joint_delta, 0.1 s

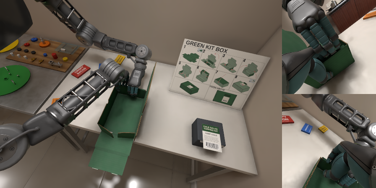R joints 49 12 -73 88 64 -62 -26, 431 126 892, 1 -4 -100, -1 100 -4, 22, tips 15 28 124, 21 64 124, 4 65 124, -12 67 122. L joints 18 19 -16 82 67 -87 -80, 491 153 834, -1 -14 -99, 6 99 -14, 4, tips 15 -41 122, 21 -60 125, 4 -59 124, -12 -59 121. Torso joints 419. Base. Camera 617 -319 1455, -10 60 -79, 97 24 7

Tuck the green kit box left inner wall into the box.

R493502496491498507491502t500500500i500502501m500501501 L500500500502500500501496t503478490i499515494m500506498r500501500 B500500500
